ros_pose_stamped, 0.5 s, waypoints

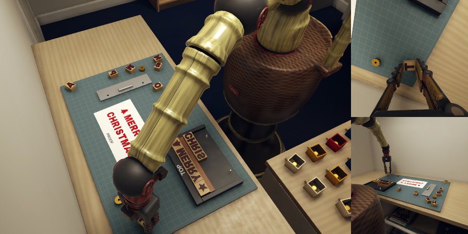R 762 299 66, 0 0 -100, -38 93 -1, 33. Base. Camera 821 562 887, -31 -51 -80, -86 52 0
pose: {position: {x: 0.7625, y: 0.2993, z: 0.0663}, orientation: {x: -0.191, y: 0.982, z: -0.003, w: 0.001}}
gripper: {position: 0.0333}
base: {forward: 0.0000, left: 0.0000, turn_left: 0.000}

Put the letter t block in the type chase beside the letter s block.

pose: {position: {x: 0.6983, y: 0.2823, z: 0.0947}, orientation: {x: -0.325, y: 0.946, z: -0.001, w: 0.000}}
gripper: {position: 0.0286}
base: {forward: 0.0001, left: 0.0001, turn_left: 0.000}
